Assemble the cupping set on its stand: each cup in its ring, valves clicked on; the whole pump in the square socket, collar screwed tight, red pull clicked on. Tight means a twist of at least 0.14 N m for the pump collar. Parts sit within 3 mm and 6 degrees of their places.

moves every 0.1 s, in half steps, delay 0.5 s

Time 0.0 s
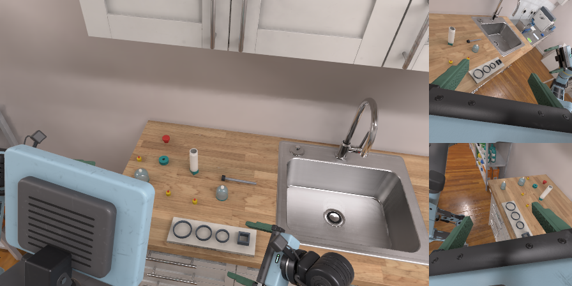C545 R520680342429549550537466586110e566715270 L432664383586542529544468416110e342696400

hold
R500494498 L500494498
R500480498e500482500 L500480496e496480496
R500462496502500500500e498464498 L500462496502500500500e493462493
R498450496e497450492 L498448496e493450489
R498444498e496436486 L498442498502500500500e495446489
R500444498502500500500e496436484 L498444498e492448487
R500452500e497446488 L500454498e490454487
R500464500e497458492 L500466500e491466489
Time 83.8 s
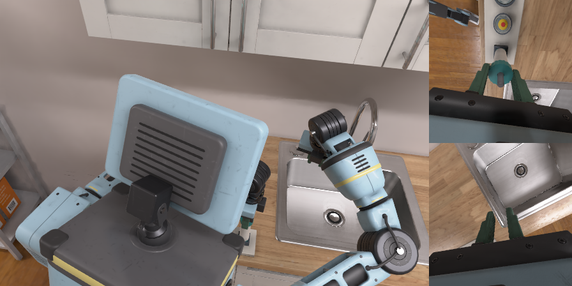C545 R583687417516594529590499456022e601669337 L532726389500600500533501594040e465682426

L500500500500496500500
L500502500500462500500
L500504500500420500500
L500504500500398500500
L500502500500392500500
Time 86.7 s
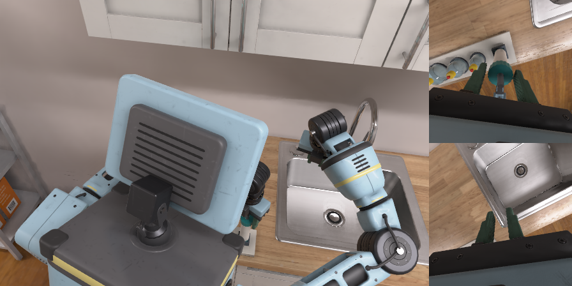C545 R583687417516594529590499456022e601669337 L532727389500600500581500441050e464675426

L500500500500428500500
L500500500500470500500
hold
L500500500500500500484
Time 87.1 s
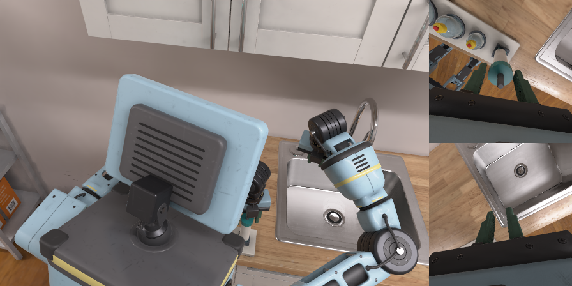C545 R583687417516594529590499456022e601669337 L532727389499600500596501530050e464672425

hold
hold
hold
hold
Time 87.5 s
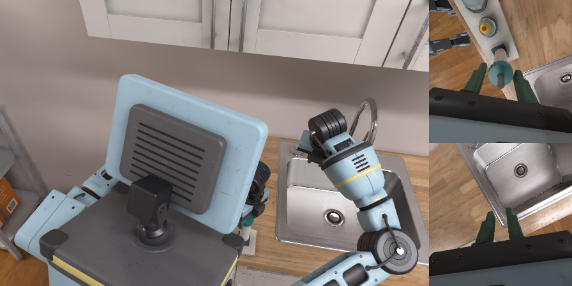C545 R583687417516594529590499456022e601669337 L532727389500600500574500567050e464671425

L500500500500500500492
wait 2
L500500500500546500500
L500500500500592500500
L500500500500610500500
L500500500500610500500
L500500500500610500500
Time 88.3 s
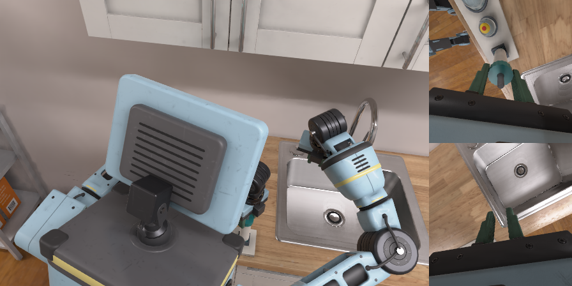C545 R583687417516594529590499456022e601669337 L532727389500600500574500567040e464671425

L500500500502610500500
L500500500502610500500
L500500500500610500500
L500500500500610500500
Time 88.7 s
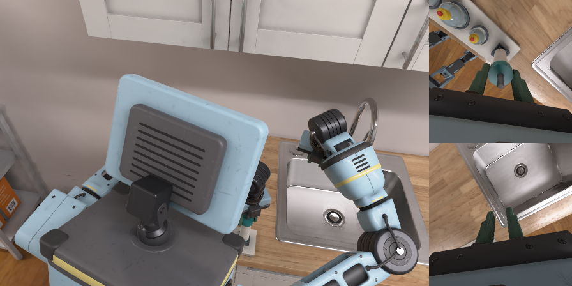C545 R583687417516594529590499456022e601669337 L532727389500600499600500508040e464673426

L500500500500610500500
L500500500500610500500
L500500500502610500500
L500500500502610500500
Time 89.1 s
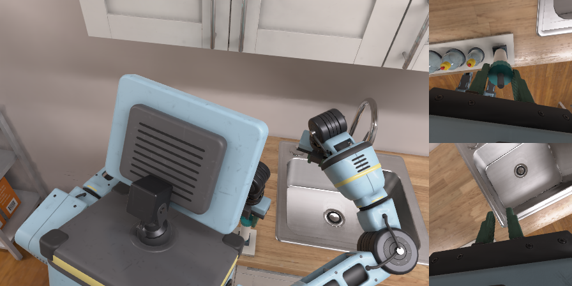C545 R583687417516594529590499456022e601669337 L532727389500600500574500432040e464676426

L500500500500610500500
L502500500500610500500
L502500500500610500500
L500500500500610500500
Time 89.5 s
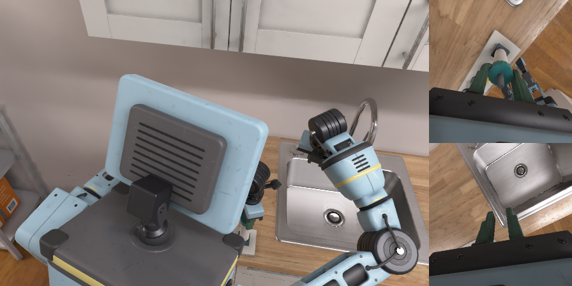C545 R583687417516594529590499456022e601669337 L532727389500600499500499400040e464678426

L500500500502612500500
L500500500502612500500
L500500500500610500500
L500500500500610500500
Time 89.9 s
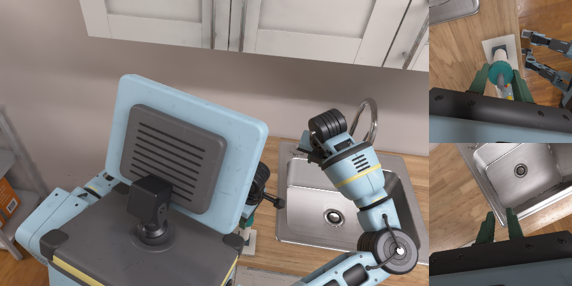C545 R583687417516594529590499456022e601669337 L532727389500600499426499432040e464679426

L500500500500610500500
L502500500500610500500
L502502500500610500500
L500502498500610500500
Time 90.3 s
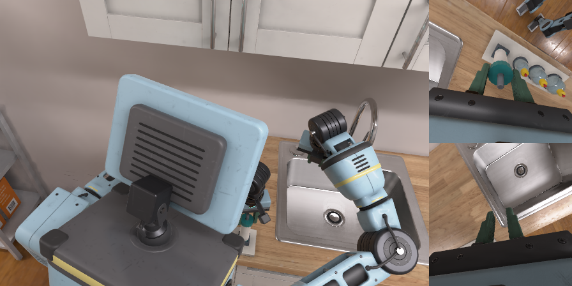C545 R583687417516594529590499456022e601669337 L532727389500600500400500499040e465680426

L500500498500610500500
L500500500500610500500
L500500500500602500500
L500500500500564500500
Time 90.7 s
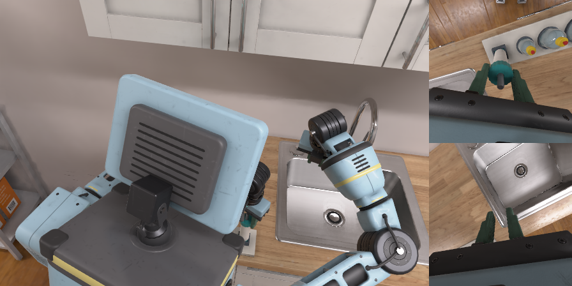C545 R583687417516594529590499456022e601669337 L532727389499600500439500579040e465682426

L500500500500524500500
hold
hold
L500500500500500500514
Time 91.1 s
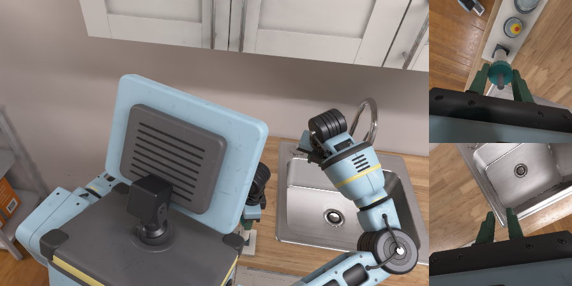C545 R583687417516594529590499456022e601669337 L532727389499600500507500600040e465682426

L500500500500500500510
hold
hold
L500500500500492500500
